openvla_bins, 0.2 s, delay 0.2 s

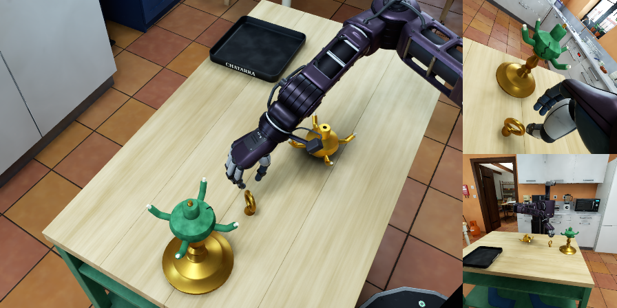R 37 51 891, 0 64 77, -92 31 -25, 23, tips 13 22 105, 18 57 106, 4 57 106, -11 55 102, -23 55 92. Base. Camera 836, -1 -63 -77

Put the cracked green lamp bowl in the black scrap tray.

117 118 96 128 128 128 151 128 128 128 128 128 128 128 128 128 128 130 128 128 129 128 128 128 128
